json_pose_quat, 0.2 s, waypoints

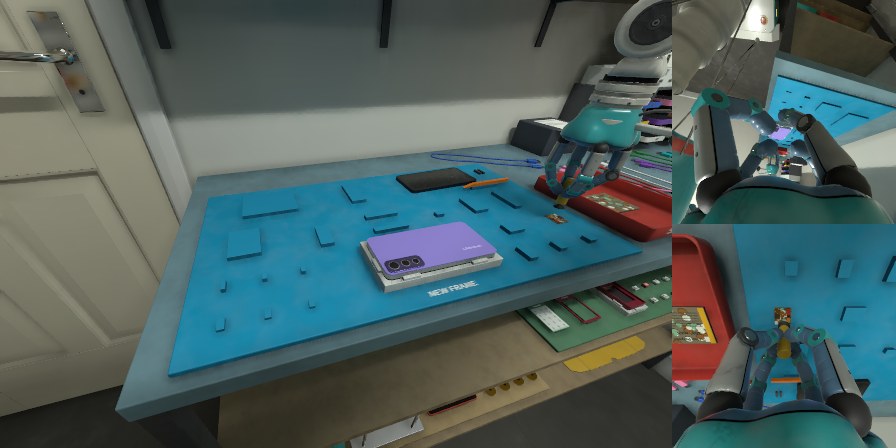R 321 -552 63, -2 3 -100, 82 57 0, 7, tips 0 -10 122, 10 0 122, 0 10 123, -11 0 123. L 356 123 159, -7 -41 -91, 63 68 -36, 6, tips 0 0 123, 19 0 91, 0 -19 91, -19 0 91. Base. Head -27 35. Camera 155 -40 260, 73 -37 -57, -45 -89 0
{"right": {"position": [0.321, -0.552, 0.063], "rotation": [0.016, -0.466, -0.885, -0.010], "gripper": 0.007, "thumb": [0.000, -0.010, 0.122], "index": [0.010, 0.000, 0.122], "middle": [0.000, 0.010, 0.123], "ring": [-0.011, 0.000, 0.123]}, "left": {"position": [0.356, 0.123, 0.159], "rotation": [0.036, 0.338, 0.917, -0.209], "gripper": 0.006, "thumb": [0.000, 0.000, 0.123], "index": [0.019, 0.000, 0.091], "middle": [0.000, -0.019, 0.091], "ring": [-0.019, 0.000, 0.091]}, "base": [0.000, 0.000, 0.000], "head": [-0.472, 0.611]}

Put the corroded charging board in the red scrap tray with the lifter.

{"right": {"position": [0.321, -0.552, 0.056], "rotation": [0.016, -0.466, -0.885, -0.008], "gripper": 0.000, "thumb": [0.000, 0.012, 0.107], "index": [-0.021, 0.000, 0.097], "middle": [0.001, -0.022, 0.097], "ring": [0.021, 0.000, 0.098]}, "left": {"thumb": [0.000, 0.000, 0.124], "index": [0.020, 0.000, 0.092], "middle": [0.000, -0.019, 0.092], "ring": [-0.020, 0.000, 0.092]}, "head": [-0.471, 0.612]}
